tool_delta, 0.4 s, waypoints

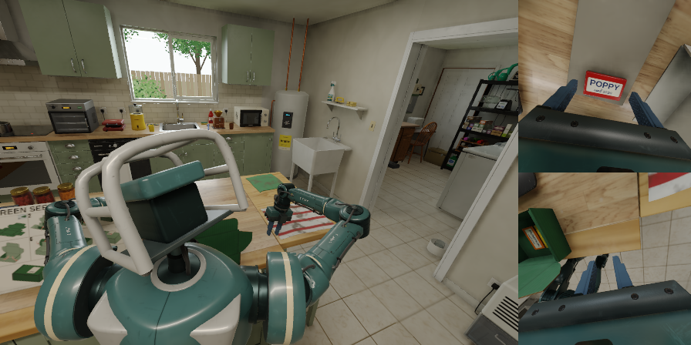R 102 636 761, -19 98 -9, 91 21 36, 30. L -442 724 806, 0 100 -1, -89 0 -46, 94. Base. Camera 770, 3 42 91, 100 -6 0

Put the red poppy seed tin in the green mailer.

R500500500500500500500 L500500523500500500466 B500500500
